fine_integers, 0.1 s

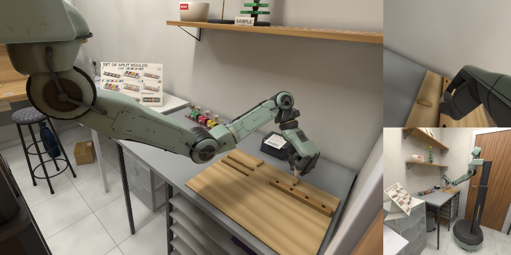R 679 -372 96, -1 -4 -100, -29 -96 4, 9, tips 20 35 148, 21 71 150, 9 54 76, -14 52 67. Base. Camera -47 -487 594, 65 59 -48, 69 -72 3
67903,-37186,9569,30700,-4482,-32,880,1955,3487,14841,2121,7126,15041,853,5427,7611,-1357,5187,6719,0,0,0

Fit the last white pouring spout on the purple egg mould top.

69187,-30959,9753,30997,-2605,-49,0,2042,4239,14668,2299,6411,14787,848,5352,7642,-1354,5219,6684,-3,0,-1
